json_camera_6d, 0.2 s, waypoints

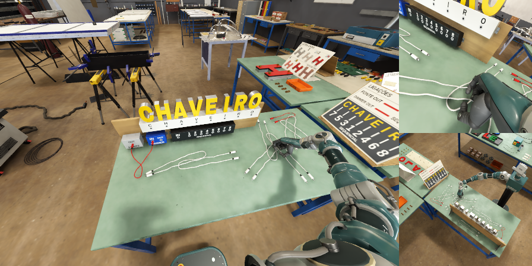R 451 113 772, -28 74 61, -41 -67 62, 10, tips 17 29 106, 17 66 108, 6 43 74, -10 40 66, -21 39 60. Base. Head -11 46. Camera 668, 0 -70 -72
{"arm": {"position": [0.451, 0.113, 0.772], "rotation": [-0.869, 0.076, -0.488, -0.408, -0.667, 0.623], "gripper": 0.010, "thumb": [0.017, 0.029, 0.106], "index": [0.017, 0.066, 0.108], "middle": [0.006, 0.043, 0.074], "ring": [-0.010, 0.040, 0.066], "little": [-0.021, 0.039, 0.060]}, "base": [0.000, 0.000, 0.000], "head": [-0.200, 0.799]}

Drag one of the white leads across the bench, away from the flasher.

{"arm": {"position": [0.485, 0.124, 0.763], "rotation": [-0.899, -0.127, -0.419, -0.217, -0.703, 0.677], "gripper": 0.010, "thumb": [0.017, 0.029, 0.106], "index": [0.017, 0.067, 0.108], "middle": [0.006, 0.043, 0.074], "ring": [-0.010, 0.039, 0.066], "little": [-0.022, 0.040, 0.059]}, "base": [0.000, -0.001, 0.000], "head": [-0.199, 0.799]}
